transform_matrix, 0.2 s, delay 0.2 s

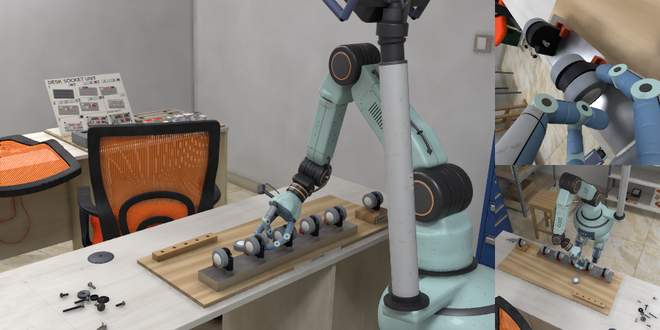R 378 144 90, 2 79 -61, 0 -61 -79, 43, tips 0 24 115, 30 14 150, -29 12 149. Base. Camera -651 1129 748, 71 -64 -30, -67 -75 2
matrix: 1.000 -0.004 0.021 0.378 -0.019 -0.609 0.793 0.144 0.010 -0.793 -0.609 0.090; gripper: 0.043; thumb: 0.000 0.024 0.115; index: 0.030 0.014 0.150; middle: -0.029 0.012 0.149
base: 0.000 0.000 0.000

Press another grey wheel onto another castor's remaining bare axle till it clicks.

matrix: 1.000 -0.004 0.021 0.378 -0.019 -0.610 0.792 0.144 0.010 -0.793 -0.610 0.090; gripper: 0.045; index: 0.039 0.019 0.150; middle: -0.039 0.018 0.149
